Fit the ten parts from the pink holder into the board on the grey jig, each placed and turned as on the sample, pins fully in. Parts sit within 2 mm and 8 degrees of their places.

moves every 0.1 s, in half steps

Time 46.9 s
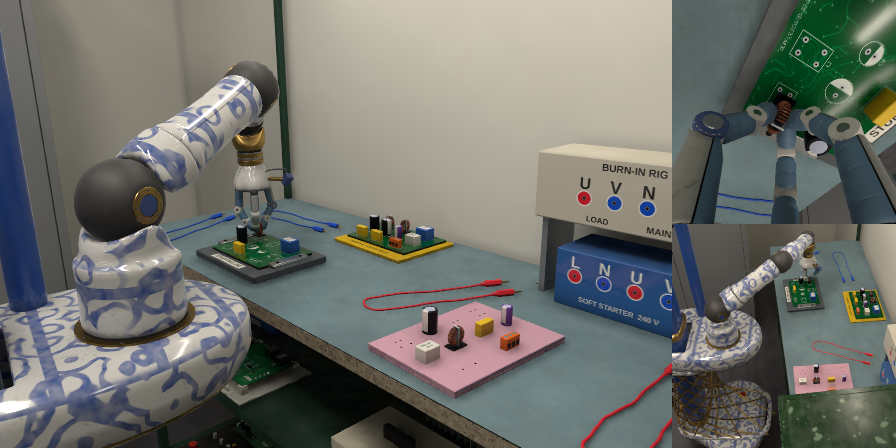C516 R452593590502600502422503437005t500485646i505506644m494506645e463511511

R503502498505498497500
R503502498
R502504499
R502508499
R500510500
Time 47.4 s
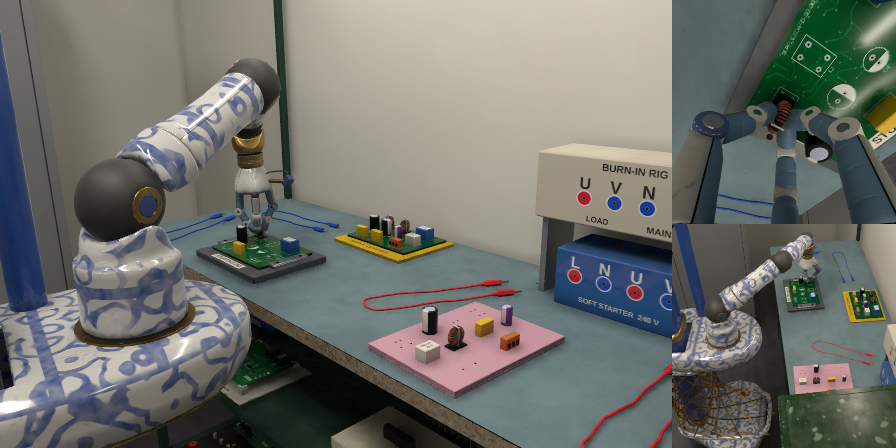C516 R453594590504600505423506437005t500485646i505506644m494506645e464510510

R500510500
R500506500
hold
R500500500
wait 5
Rt500515493i486489490m515490490
Rt500503499i497498499m503498499
Rt500499500i501500500m499500500
Rt500499500i501501500m499501500
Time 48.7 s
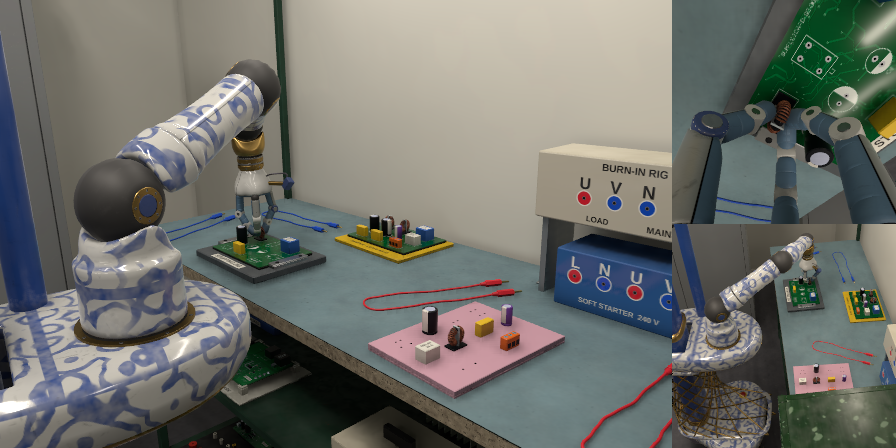C516 R453595590504600505423506437009t500482647i506507645m492507646e464511511

Rt500499499i501501499m499501499
Rt500498499i502501499m498501499
Rt500493499i509504500m491504500
Rt500492500i512504502m490503501
Rt500496500i511503502
Rt500501500m495501501
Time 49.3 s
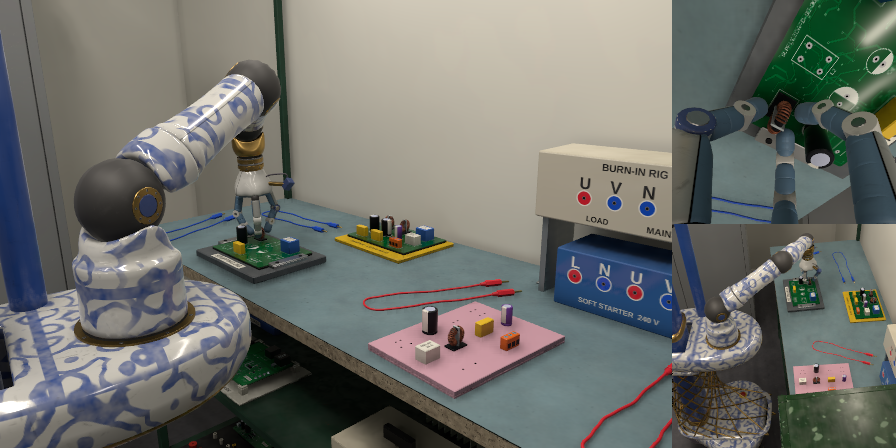C516 R453596590504600505423506437027t500475646i516511646m483511646e464511511

R500494500i503500501
R500484500
R500468500t500500501i502500500m498501500
R501454497i501500500
R505448493507502501500t500499500
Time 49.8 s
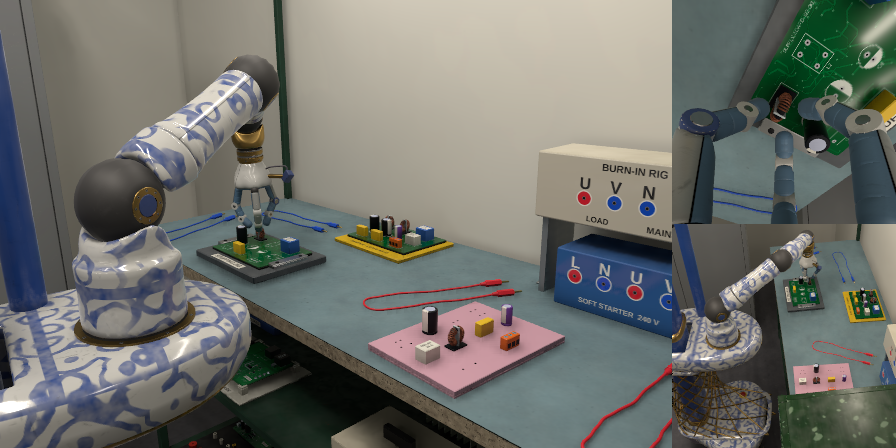C516 R453590590504600505423506437030t500477647i520512646m480512646e464508510

R511456483520506498500
R520470466530512497500
R532486443536518498500
R547496421535524501500
R559500401524530502500
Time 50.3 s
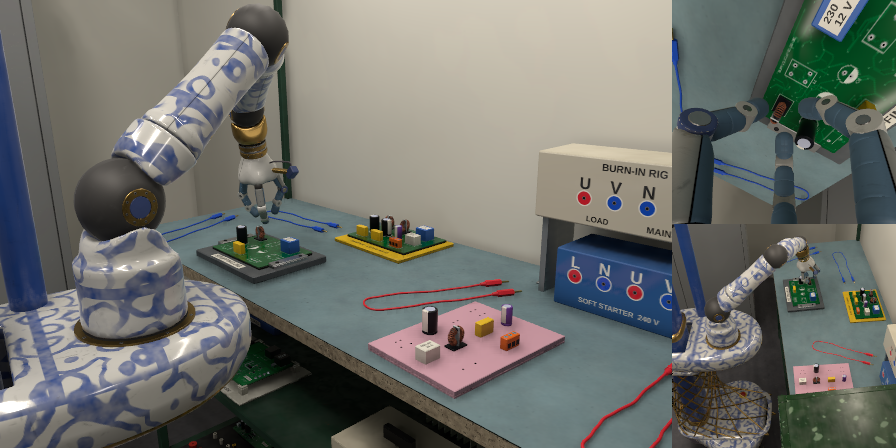C516 R460583580508595530416522451031t500476646i520512646m480512646e470488490

R567500390512534505500
R573502384501538506500
R578502381498540508500
R578500381497542506500
R577500384496540505500e492468429
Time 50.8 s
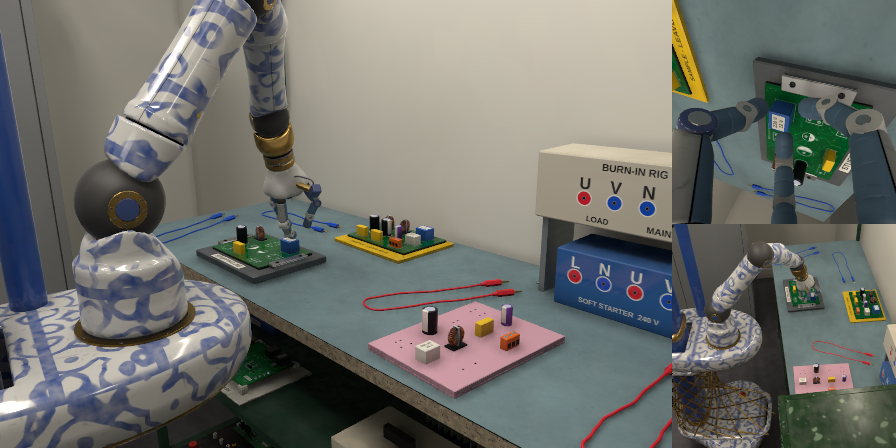C516 R480583550514594531403520484031t500476646i520512646m480512646e468472468

R576500382496540505500
R578500381497542504500
R579500383497542504500
R577500384497540504500
R579500383499540503500
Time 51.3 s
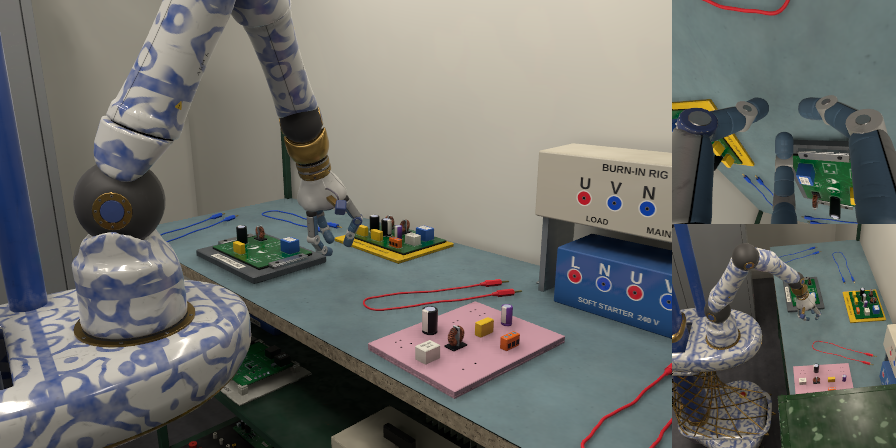C516 R500583519521595524403516520031t500476646i520512646m480512646e465466451

R578500381498542501500
R579500383497542499500
R578500385498542501500
R579498383500542500500
R579498383500542500500
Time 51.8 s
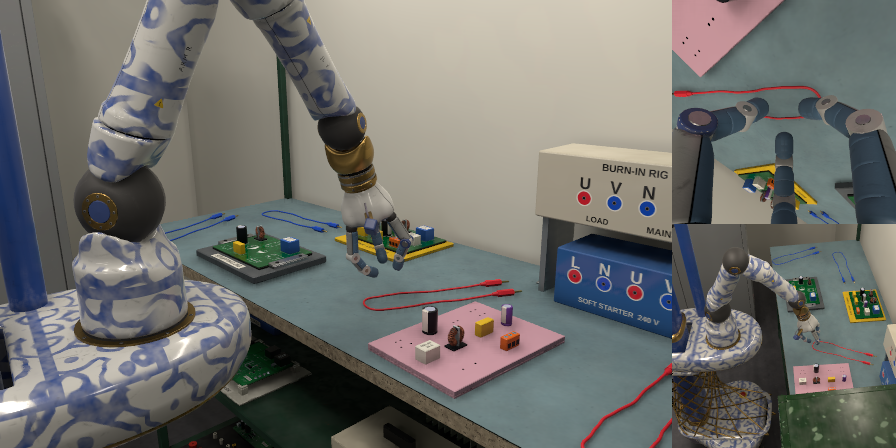C516 R521583488527595515417515554031t500476646i520512646m480512646e463465440

R577498384498540501500
R575500392496538509500
R566504404493534520500
R557512422491528530500
R542524444492520534500
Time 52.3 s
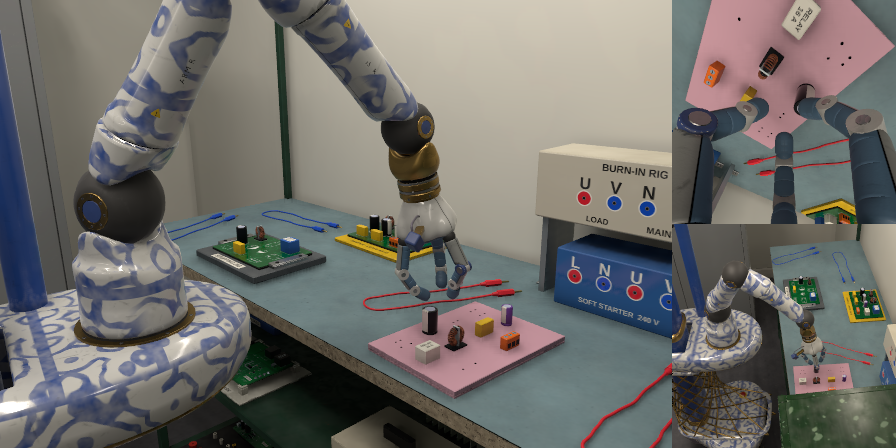C516 R538584461517598504437508577031t500476646i520512646m480512646e473471429

R528530464492514532500
R514528483496506521500
R506520494499502510500
hold
hold
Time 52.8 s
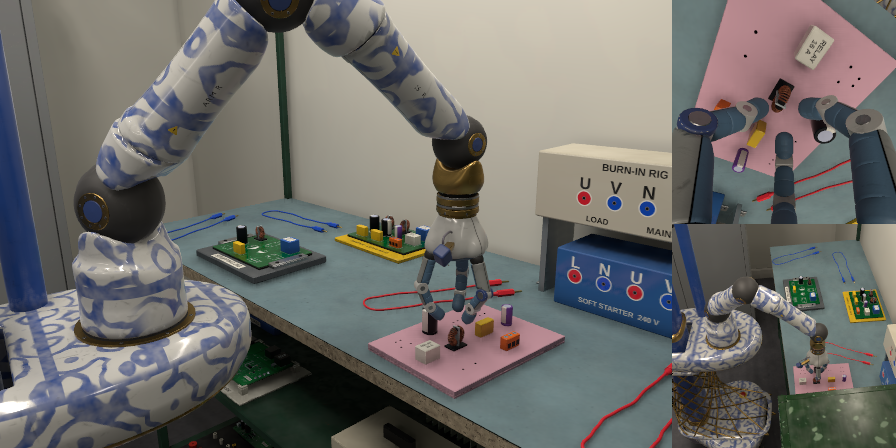C516 R542590456500600500442500581031t500476646i520512646m480512646e483479427

hold
hold
R500504500
R500508500
R500516500
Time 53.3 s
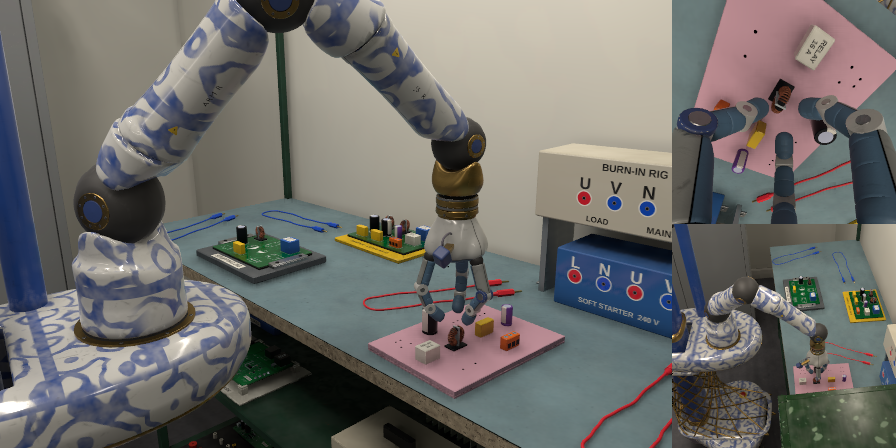C516 R542591456501600500442500581031t500476646i520512646m480512646e484480427

R500522500
R500528500
R500528500
R498520501
R500510500500502500500t500502500i498499500m501499500
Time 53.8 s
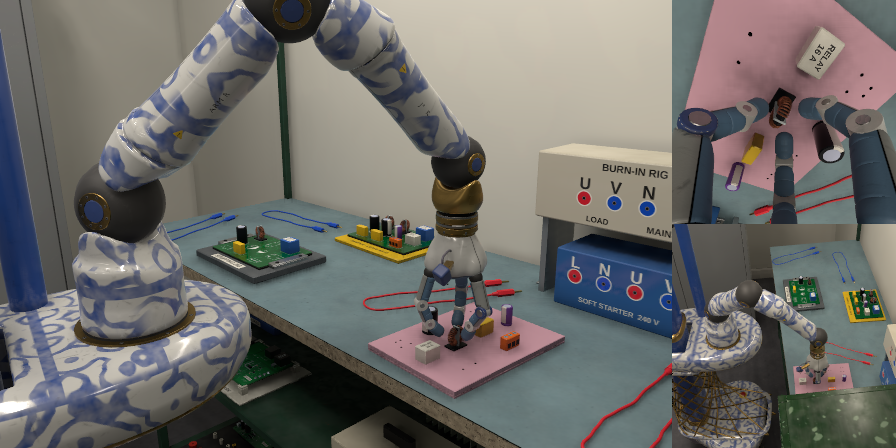C516 R542597456500600500441500581031t500476646i520512646m480512646e487482427

R500506500t500504500i496498500m503498500
R500504500t500504500
Rt500504500i496498500m503498500
Rt500504500i496498500m504498500
Rt500504500i496498500
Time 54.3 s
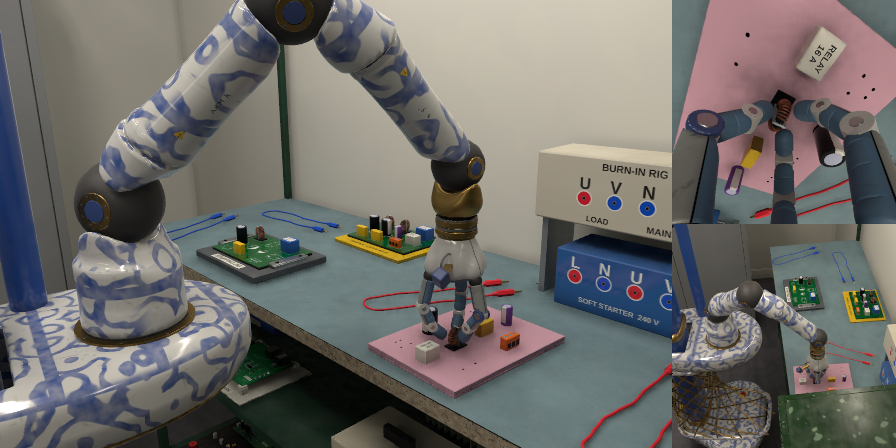C516 R542598456500600500442500582021t500482646i515509647m483510646e487483427

Rt500504500i496498500m504498500
R500500500t500499500i496497500m504498500
Rt500501499i499499499m501499499
Rt500510495i489493493m510493494
Rt500519491i480488486m519488487
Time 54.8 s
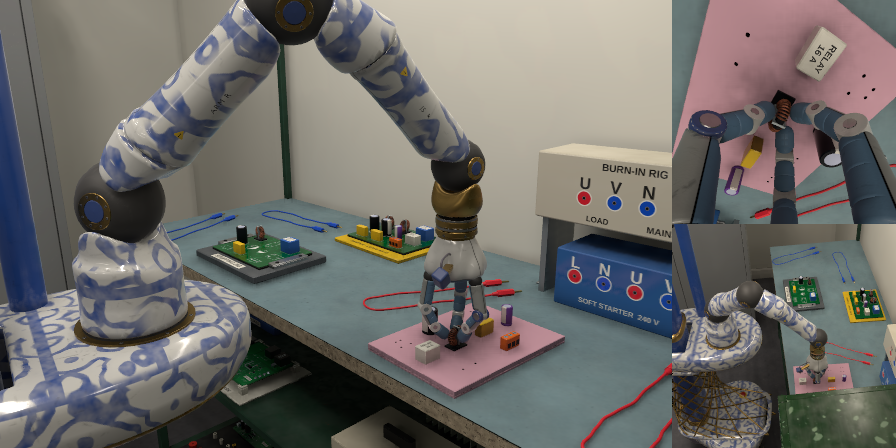C516 R542598456500600500442500582014t500483646i511507646m488508645e487483427

Rt500524487i475484481m524485482
Rt500523487i481485485m518486486
R500498500t500523486i484484486
R500488500t500523486m516485487
R500474500i485483486m515485487
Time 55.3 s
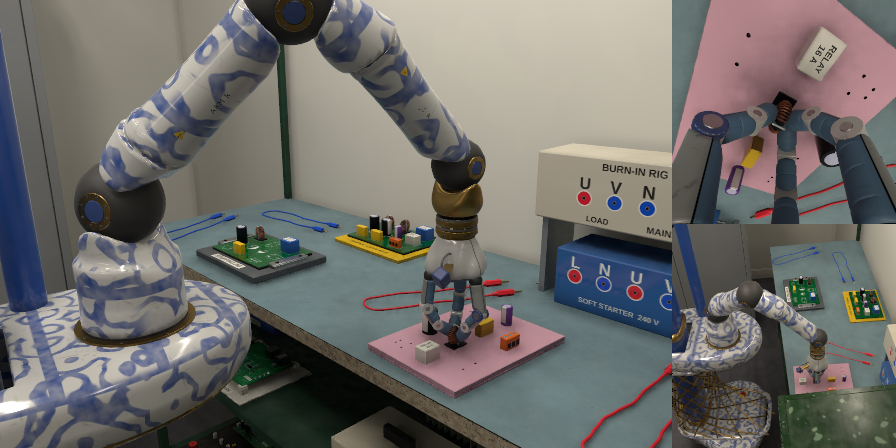C516 R542598456500600500442500581006t500485646i505507643m493507643e487483427

R500454500
R498438501499500498500
R495432507500500491500t500522487i486482486m514484487e456464499
R486436517502500483500
R476456534506500474500
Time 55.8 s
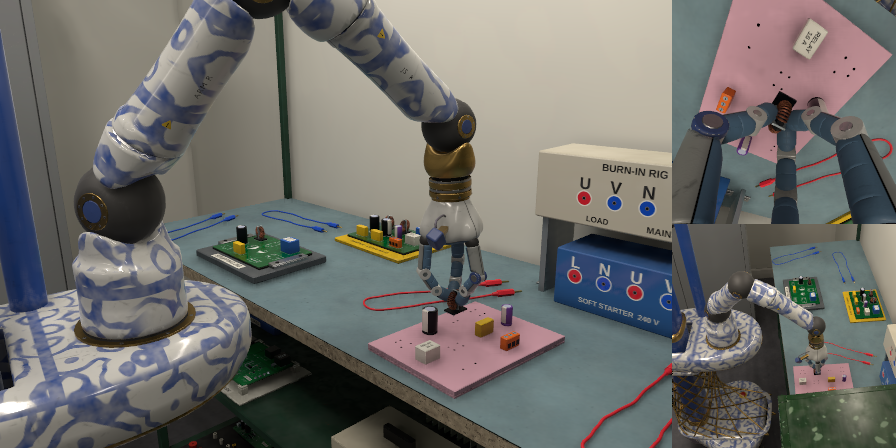C516 R541583458507600500442504581006t500485646i505507643m493507643e477474427

R459478555509498467500t500523487i487481487m513483488
R444492580513498470500
R433496597515498478500
R428500609513498490500
R425500615512496500500t500524485i488481487m512483488
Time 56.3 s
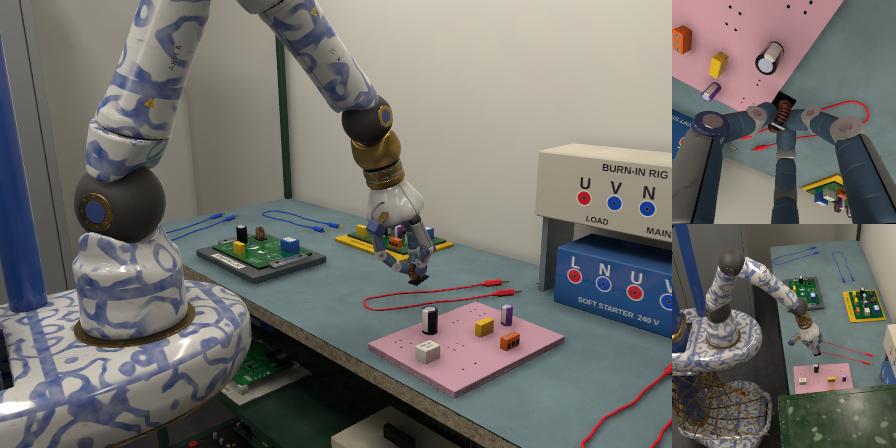C516 R527580479529595511443508581006t500485646i505506643m493506643e461464439

R426500617512496505500
R424500618511496508500
R425500620511496508500i489480488m511483489
R427500619509496509500
R425502620509496509500
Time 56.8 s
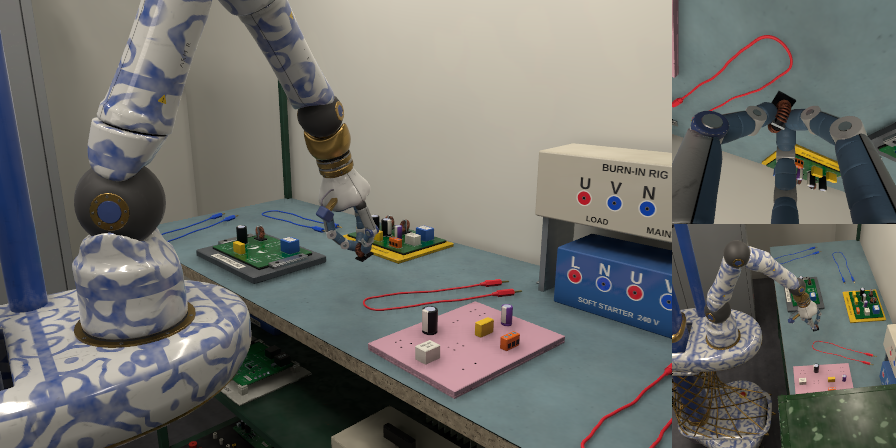C516 R507580510524595520440498580006t500485646i505506644m493506643e459464450

R424502618509496509500
R424500618509496509500t500525485i491480488m510483490
R424500618509496509500
R425500620508496507500
R427500619508498507500t500525484m509483490
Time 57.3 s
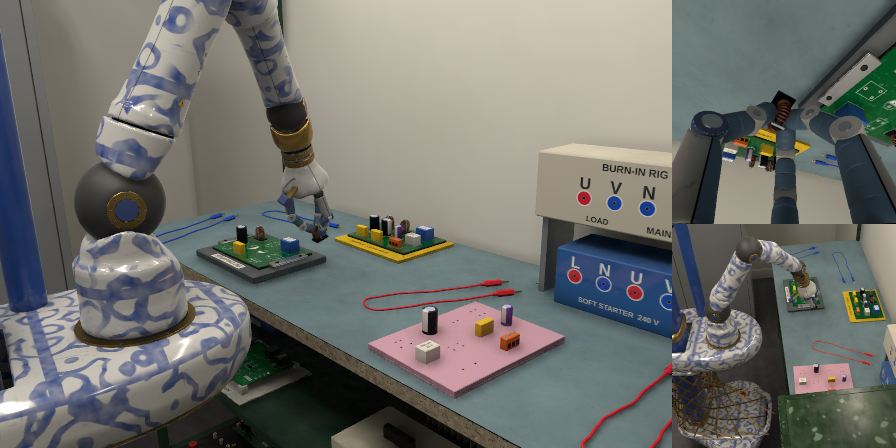C516 R487580542517595527438489578006t500484646i505506644m493506643e461468465

R425500620508498507500i492479489m508483490
R427500616505496509500e511536569
R429498615494496510500e518552582
R438498606481498511500
R448500591467498511500t500526484m507482491
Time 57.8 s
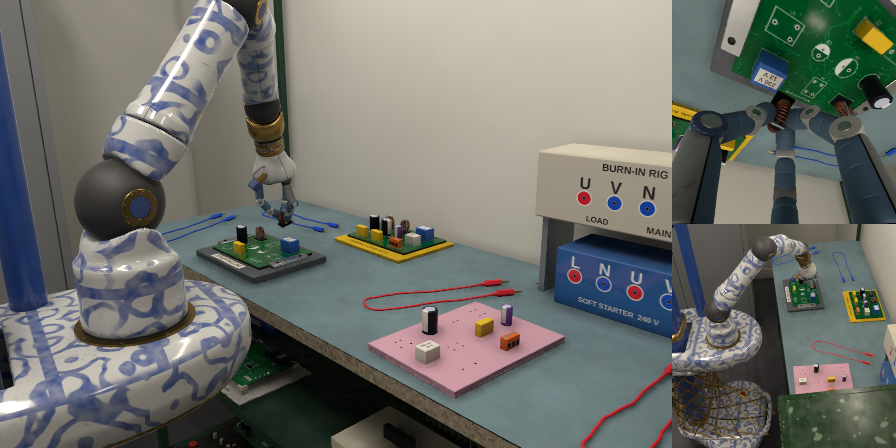C516 R468580572508597524438486577006t500484646i506505644m493506643e463480486

R459504571460500511500
R476518543465500508500i493480490
R488532523475500505500
R496544509
R499548503497500499500
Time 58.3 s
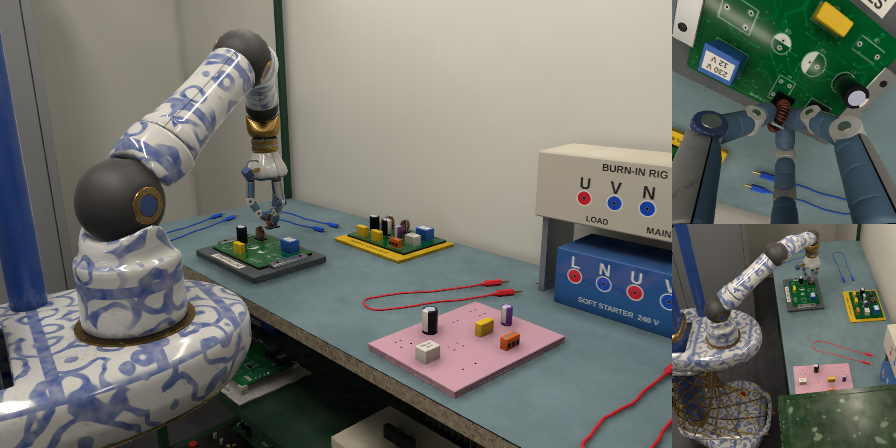C516 R461586582502600498438503578006t500484646i506505644m493505644e461499506

R500538500
R502524499
R502512499
hold
hold
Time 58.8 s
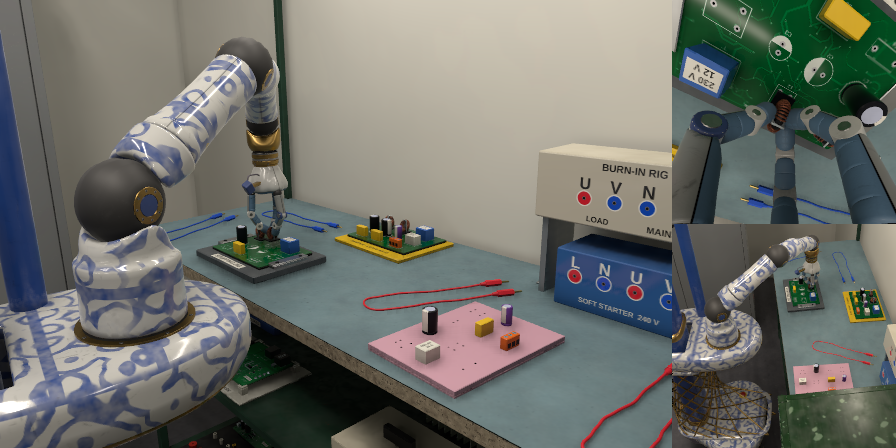C516 R462593582502600498438503578006t500484646i506505644m493505644e462502507

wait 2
R500500500
R500502500502500499500t500527483m506482491
R499506498504500500500
R499508498
R500508500
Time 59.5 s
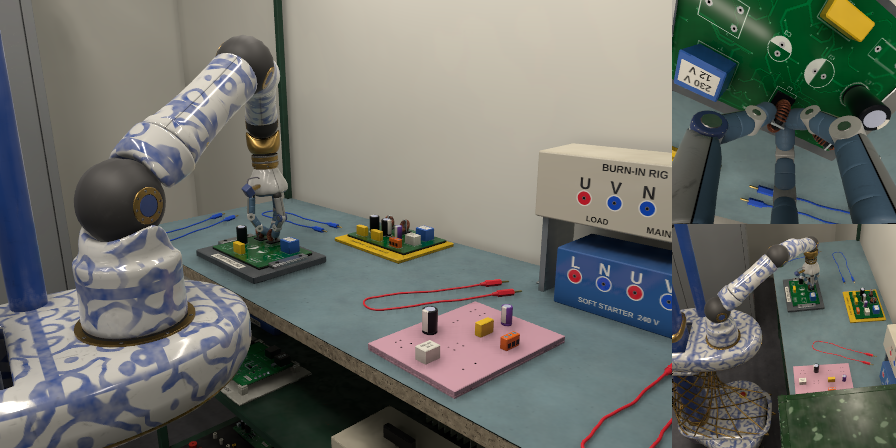C516 R461594582502600500438502578006t500484646i506505644m493505644e462501507

R500508500
R500508500
hold
hold
R500500500
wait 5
Rt500515492i495492495m505494496
Rt500501500i499500500m501500500
Rt500499500i501500500m499500500
Rt500498500i502500500m498500500
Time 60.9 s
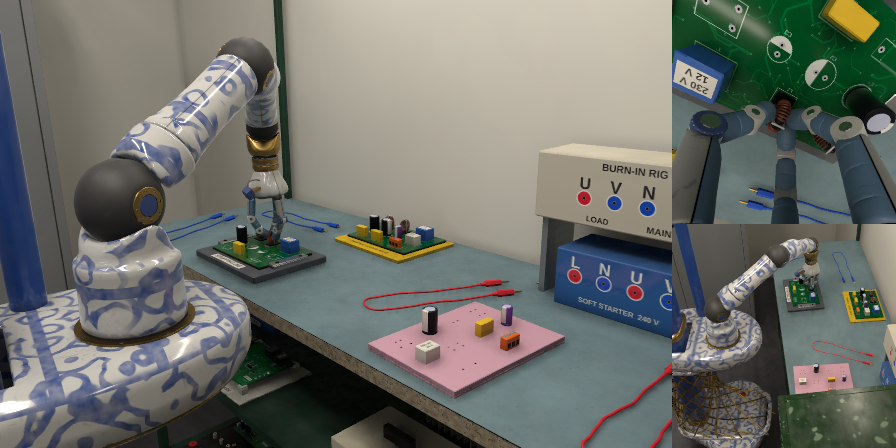C516 R462595582502600500438502578009t500483647i506507644m492507644e462502507

Rt500498500i502500500m498500500
Rt500498500i503501500m497501500
Rt500494500i511504501m491503501
Ri512504502m490504502
Rt500497500i509503502
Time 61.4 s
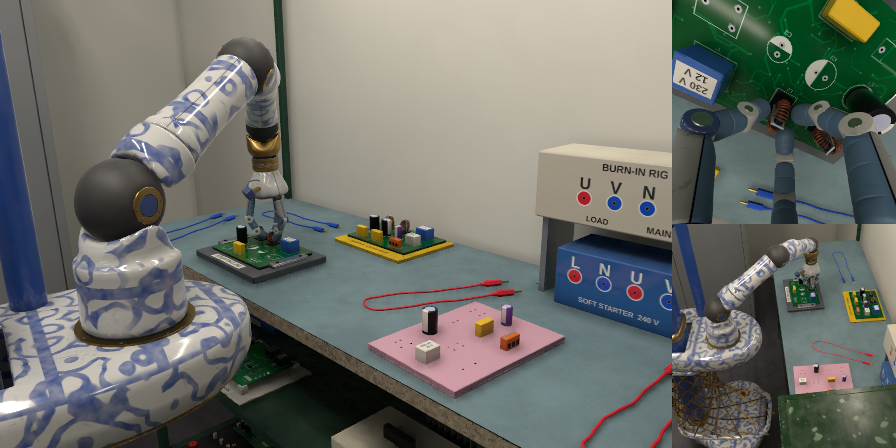C516 R462595582502600500438502578023t500476646i515510645m485509645e462502507

Rt500501500
R500492500i502501501m498501501
R500482500t500501500
R499466498t500499500i502501500m498501500
R501452497502498499500t500499500m499500500
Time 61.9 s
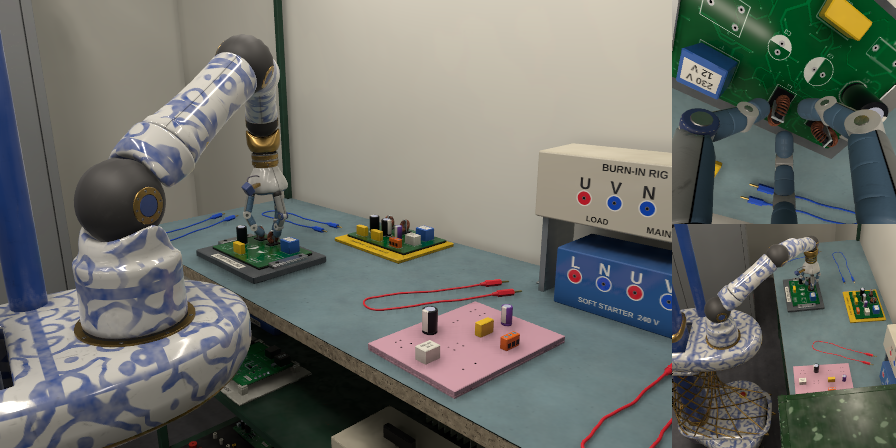C516 R461592582502600500438502578029t500477646i519512647m481512646e462500506

R509450491512498498500
R518460479525500495500
R531476457535502492500
R545490436538500490500
R561496416533500489500
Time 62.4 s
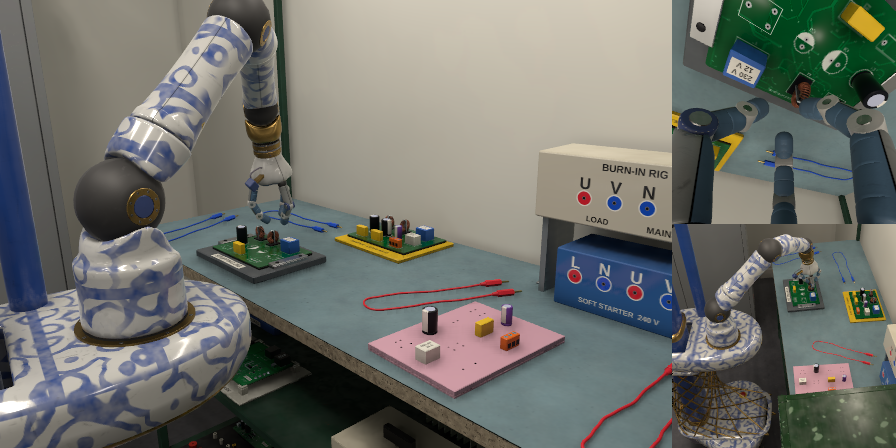C516 R468583574508597523437487577031t500476646i520512646m480512646e463483490

R574498399519502489500
R580500393507502492500
R586502391498504492500
R588500391493504492500
R587500392492504493500
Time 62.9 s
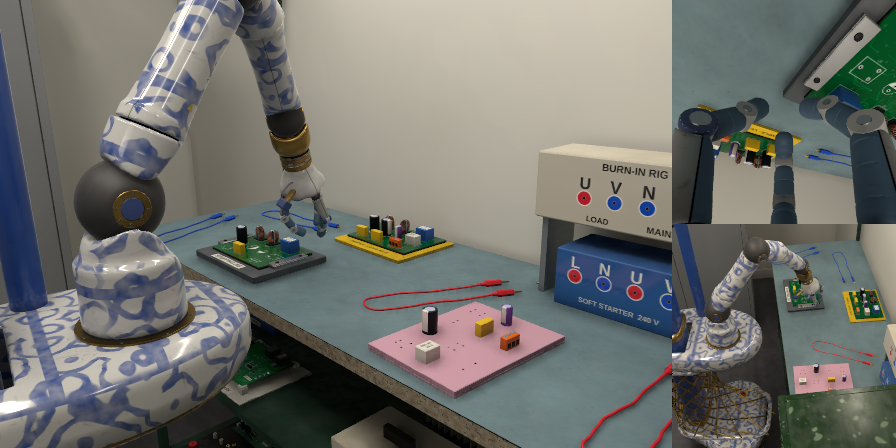C516 R489583547517594530438487577031t500476646i521512646m480512646e464471469

R587500392492504493500
R587500390492504493500
R587500392491502491500
R588500391489502492500
R588500391489504492500
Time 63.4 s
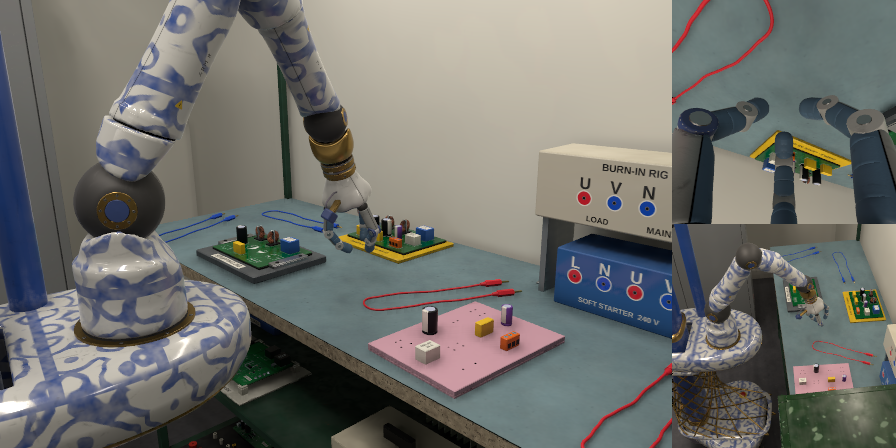C516 R512583518524595522439497579031t500476646i521512646m480512646e467468455

R588498391492504493500
R587498392492504493500
R588500391490504494500
R587500394488504495500
R587500392489504497500e529518449
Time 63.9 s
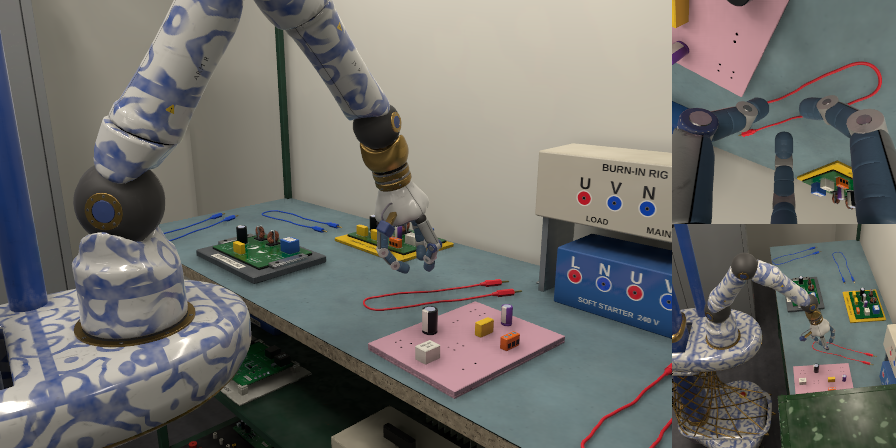C516 R536583490529595514441506581031t500476646i521512646m480512646e472469442

R583500399488504507500
R579504408484502520500
R566514429485502531500
R548526450487502535500
R531530469491500530500
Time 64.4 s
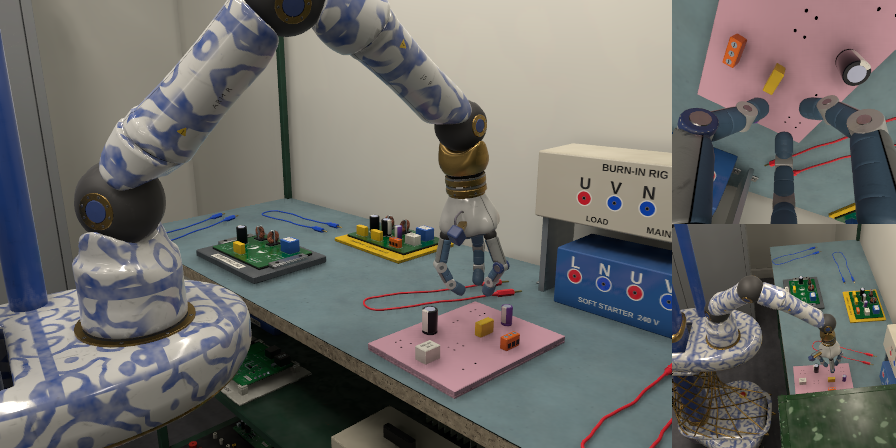C516 R553586468509600502442504581031t500476646i521512646m480512646e487482431

R515526485495500519500
R503518494498500508500
hold
hold
hold
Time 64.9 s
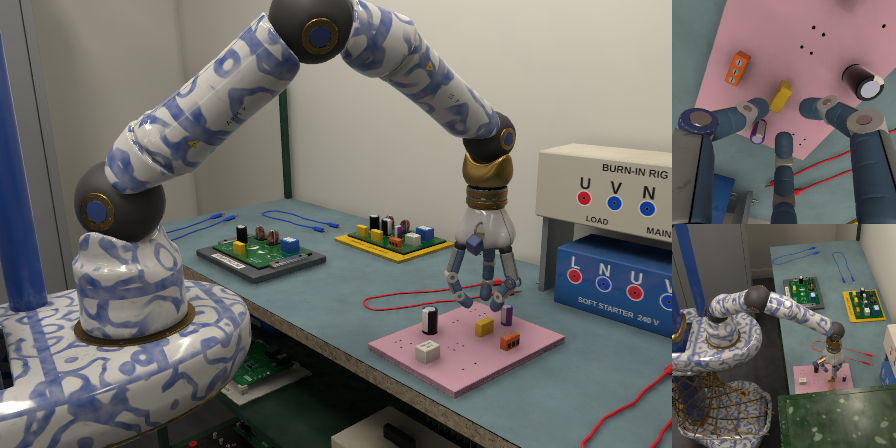C516 R555590465500600500442500581031t500476646i521512646m480512646e493488431

R502504499
R502510499
R500520500
R500530500
R500534500
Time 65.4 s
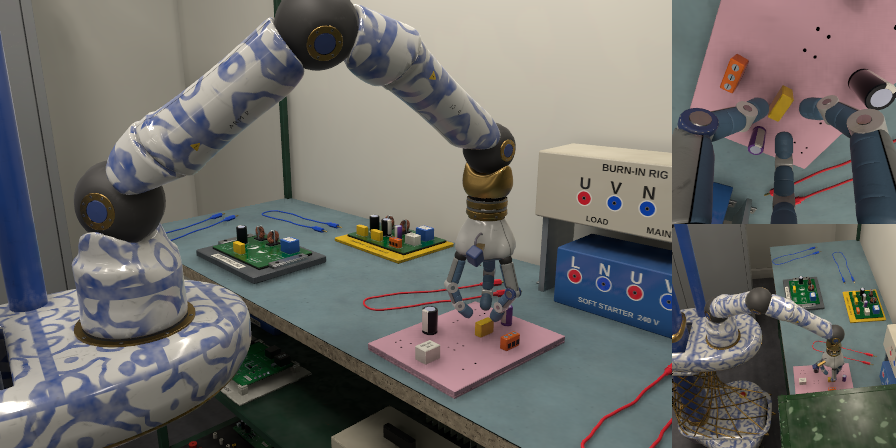C516 R555595465500600500442500581031t500476646i521512646m480512646e494490431

R500532500
R500524500
R500516500t500502500i498499500m502499500
R500508500t500505500i496498500m504498500
R498504501
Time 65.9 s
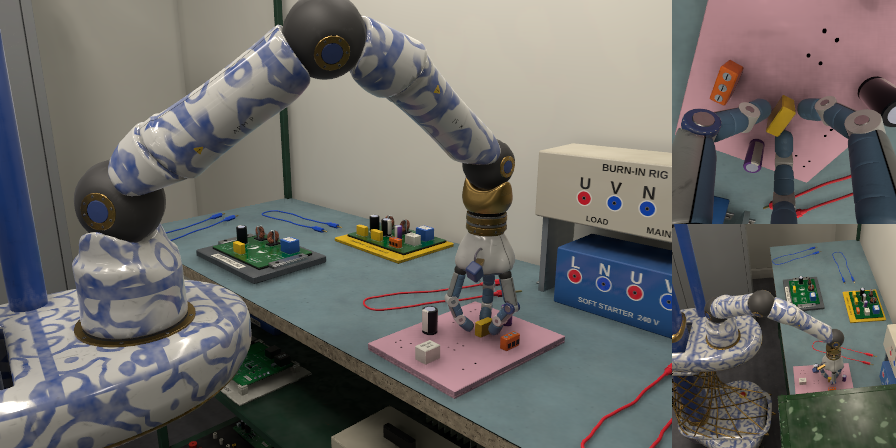C516 R555600465501600500442500581026t500479646i518511646m482510646e496493432

Rt500505500i496498500m504498500
Rt500505500i496497500m504498500
R500500500t500505500m504498500
Rt500501500i500499500m500499500
Rt500508495i489493494m510493494
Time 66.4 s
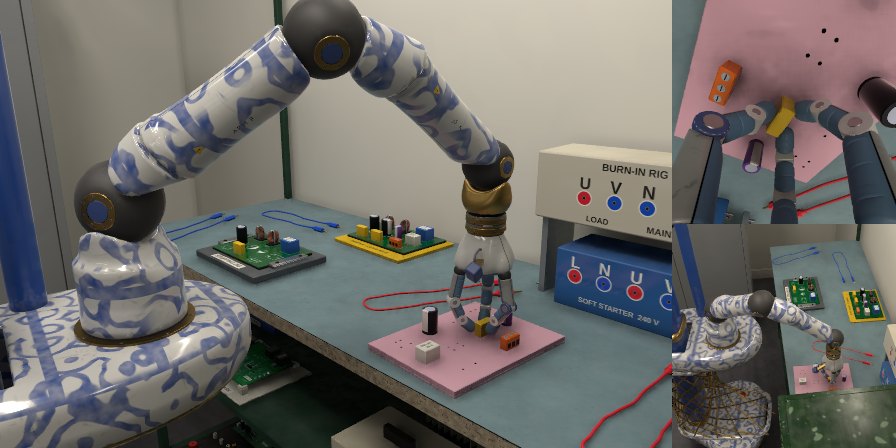C516 R555600465501600500442500581019t500483647i516510647m485509647e496493432

Rt500517490i479487486m520487486
Rt500523486i473484480m526484480
Rt500523487i481485485m520485485
Rt500524486i483486486m518486486
Rt500522487
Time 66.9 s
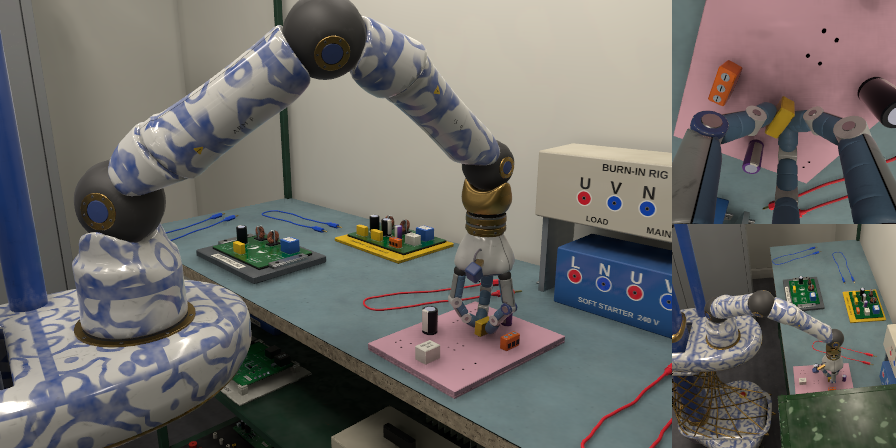C516 R555600465501600500442500581007t500485646i505508642m495508642e496493432

R500498500
R500490500
R500478500
R500456500
R500438500
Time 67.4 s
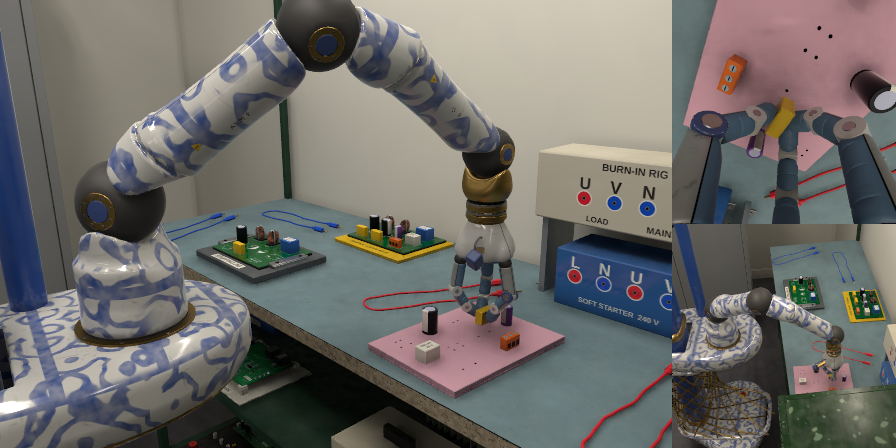C516 R555594466501600500441500581007t500485646i505508642m495508642e495490431

R497432502502502495500
R490436508503504485500
R477452520506508474500
R459472534511514466500
R441488551515520469500
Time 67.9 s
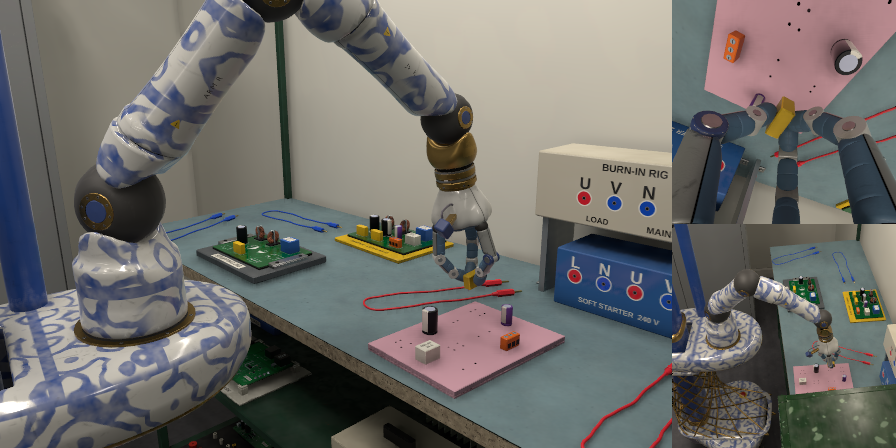C516 R551582470518598504447506585007t500485646i505508642m495508642e481476433

R426496564519524476500
R414500580521528488500
R406500587522530502500
R405500592519532510500
R401500594518534513500
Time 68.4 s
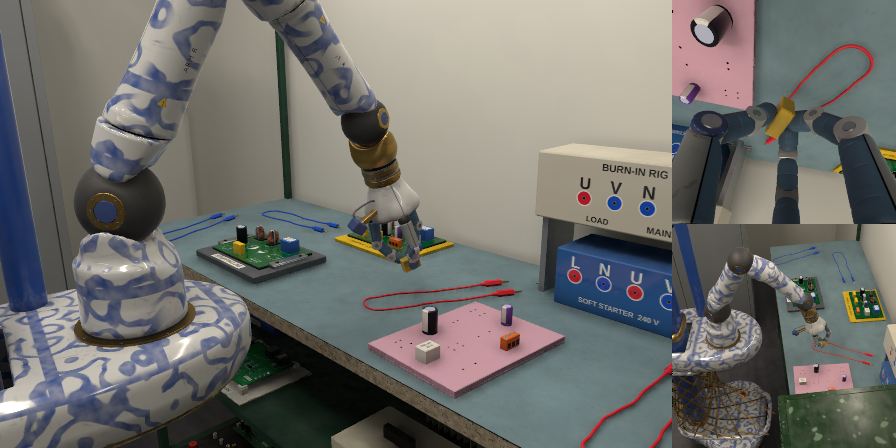C516 R527582493529595514474493596007t500485646i505508642m495508642e465466445

R402500596519534514500
R401500594518532515500
R403500593519532517500
R402500596519532517500
R401502594517532518500
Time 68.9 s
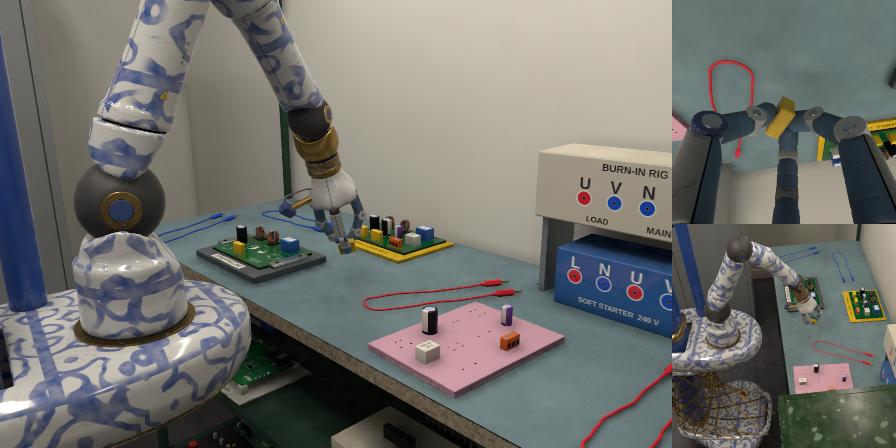C516 R501582518522595523505476597007t500485646i505508642m495508642e456463456

R402502596515534519500
R402500596513534520500e488506541
R401500594513532520500
R404500595513532520500
R402500596513532520500
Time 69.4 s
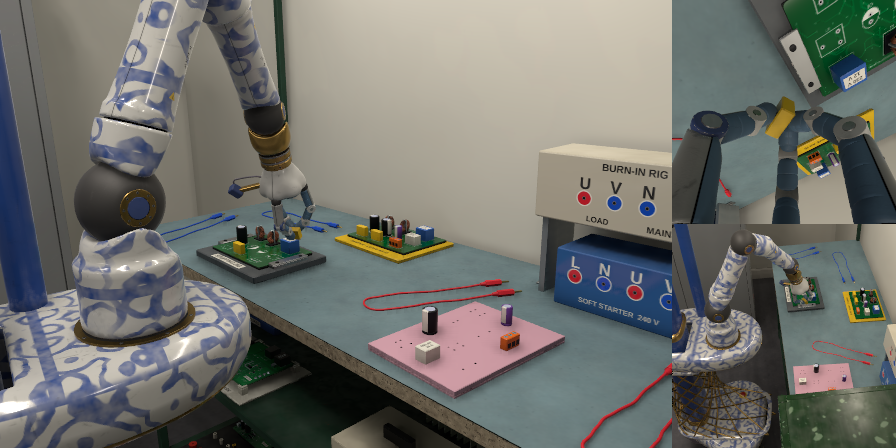C516 R475582543514595528538469587007t500485646i505508642m495508642e451465468

R403502593512534521500
R403500593510534522500
R404500595507532521500
R407500593502530520500
R415500586490530519500
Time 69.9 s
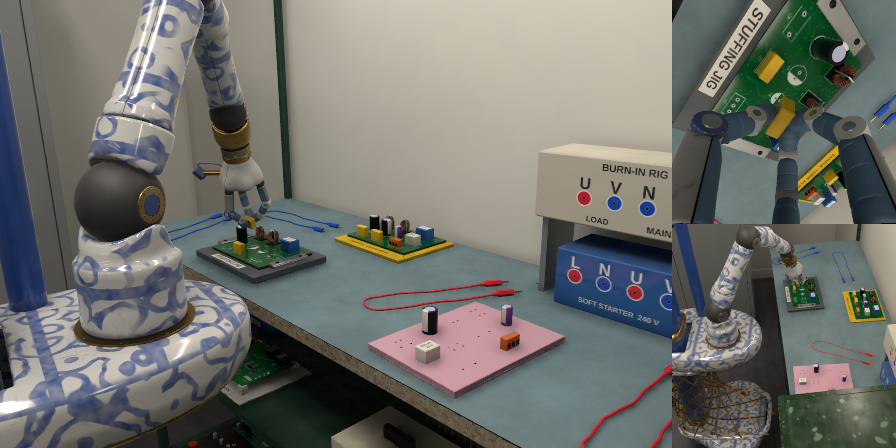C516 R449582567505595530566475570007t500485646i505508642m495508642e445471483

R426500576476526518500
R443502562465520515500
R459506546460514511500
R476518527469510506500
R487534514480504504500
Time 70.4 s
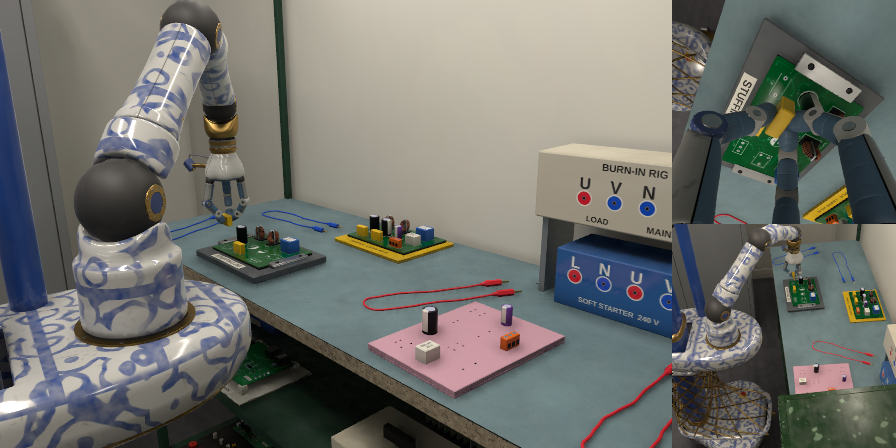C516 R437585579498600501578501563007t500485646i505508642m495508642e442487503

R496544505
R501546502498500501500
R502536499
R500524500
R500512500
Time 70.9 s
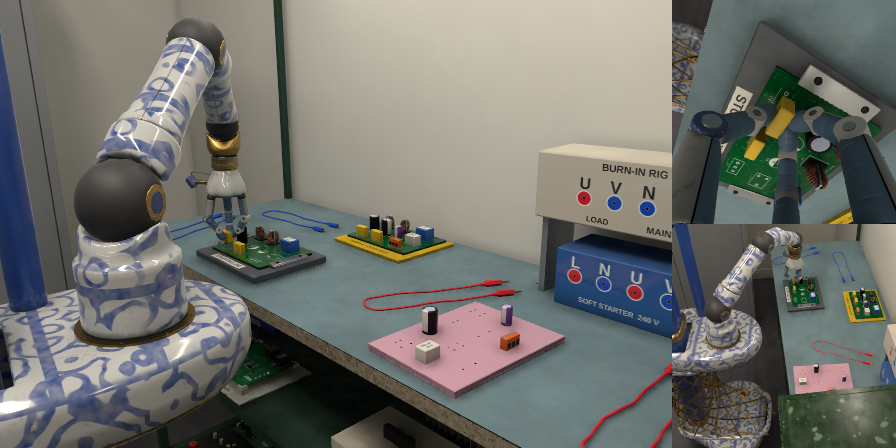C516 R437594579497600498578503563007t500485646i505508642m495508642e442493509

hold
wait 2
R500502500
R499506498497502499500
R499510498496502500500
R499510498
